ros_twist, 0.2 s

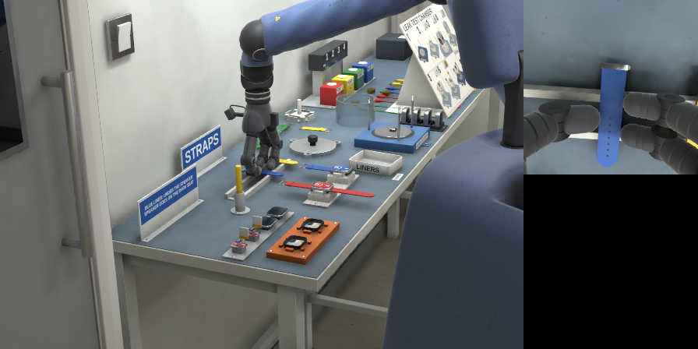R 903 -117 16, -1 0 -100, 50 -87 0, 18, tips 0 -21 158, 15 20 160, -15 20 160. Base. Camera -744 993 768, 77 -52 -36, -57 -82 -3

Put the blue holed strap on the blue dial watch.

twist: {linear: {x: 0.000, y: 0.000, z: 0.000}, angular: {x: 0.00, y: 0.00, z: 0.00}}
gripper: {position: 0.009}
thumb: {thumb_x: 0.000, thumb_y: 0.008, thumb_z: 0.000}
index: {index_x: 0.000, index_y: -0.016, index_z: 0.000}
middle: {middle_x: 0.000, middle_y: -0.016, middle_z: 0.000}
cmd_vel: {linear: {x: 0.000, y: 0.000}, angular: {z: 0.00}}
